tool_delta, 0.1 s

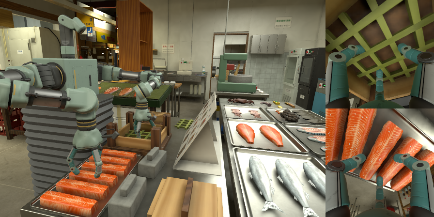R -245 368 611, 0 100 1, -24 1 -97, 70, tips 0 -44 147, 37 21 147, -37 21 147. L -102 390 982, 0 100 0, -24 0 -97, 78, tips 0 52 147, 39 -23 147, -38 -23 147. Base. Camera 427, 0 24 97, 100 -1 0

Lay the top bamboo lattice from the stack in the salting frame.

R500500500500500500501t500500500i500500500m500500500 L500499498500500500505t500503500i503499500m497498500 B500500500
